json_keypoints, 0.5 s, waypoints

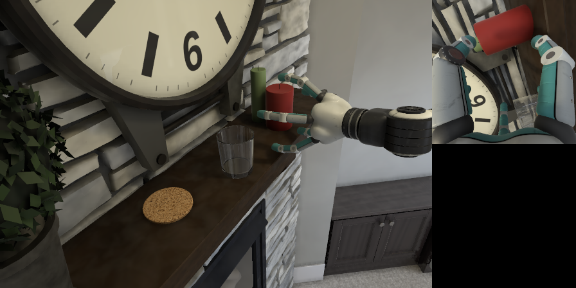R 601 -177 1678, 59 -79 -16, 73 61 -30, 149, tips 0 -83 147, 78 -26 147, 49 67 147, -49 67 147, -78 -26 147. Camera 781 433 1989, -1 -85 -52, -99 7 -10
{"arm": {"points": [530.2, -82.5, 1696.2, 539.4, -229.0, 1703.3, 663.4, -125.7, 1651.8], "thumb": [0.0, -82.7, 146.5], "index": [78.2, -25.9, 147.0], "middle": [48.8, 66.7, 146.5], "ring": [-48.8, 66.7, 146.5], "little": [-78.3, -25.9, 147.0]}}

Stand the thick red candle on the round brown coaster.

{"arm": {"points": [531.9, -121.0, 1692.7, 522.6, -267.1, 1704.6, 659.1, -182.0, 1651.8], "thumb": [0.0, -82.5, 146.6], "index": [78.6, -26.1, 146.9], "middle": [48.2, 66.8, 146.9], "ring": [-48.2, 66.8, 146.9], "little": [-78.6, -26.1, 146.9]}}
